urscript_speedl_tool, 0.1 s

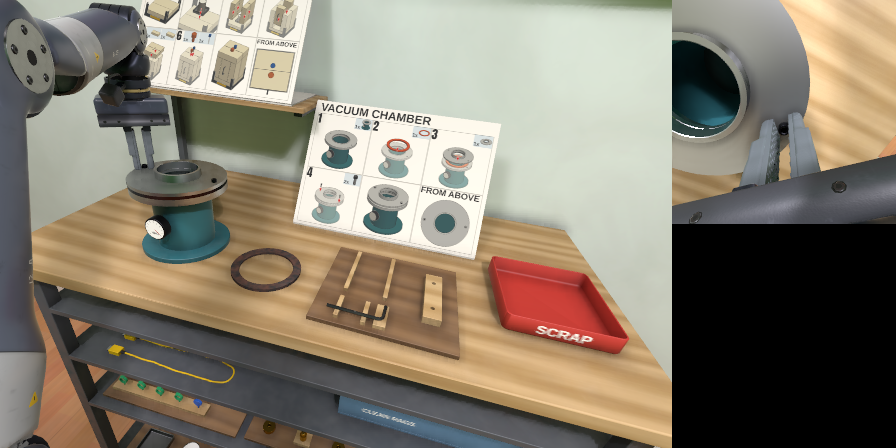R -352 245 639, 0 100 0, -88 0 -47, 11. Base. Camera 405, 4 48 88, 100 -8 0

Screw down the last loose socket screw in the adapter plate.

speedl(in_tool([-0.002, 0.002, -0.006, -0.03, 0.06, -1.86]), a=5)
rq_move(201)
set_base([0.000, 0.000, 0.00])
